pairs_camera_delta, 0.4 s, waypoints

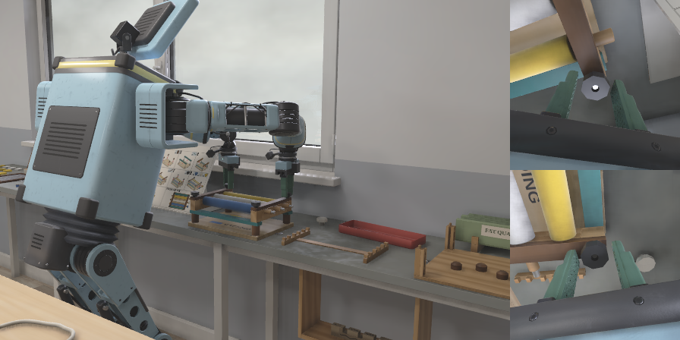R 119 84 1898, 0 99 15, 47 -13 87, 42. L -107 59 2061, -1 99 16, -39 -15 91, 42. Base. Camera 1274, 1 -99 -16

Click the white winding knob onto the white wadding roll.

R: position x=+26 y=-52 z=-6 rotation rx=+1.4 ry=-10.4 rz=-6.0 grip=+12 | L: position x=-76 y=-36 z=-2 rotation rx=+0.3 ry=-15.0 rz=-2.4
